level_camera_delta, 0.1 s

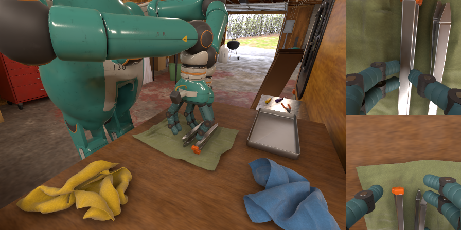R 49 246 440, -1 100 1, -85 -1 52, 50, tips 0 -34 146, 12 33 147, -12 33 147. L 99 301 585, 0 100 0, 82 0 -57, 8, tips 0 14 145, 12 -11 147, -12 -11 146. Base. Camera 1138, 1 41 91, 100 -3 0

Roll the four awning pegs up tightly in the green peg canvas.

R500500500t500500500i500500500m500500500 L505501496500502500492t500471484i500524488m500522489
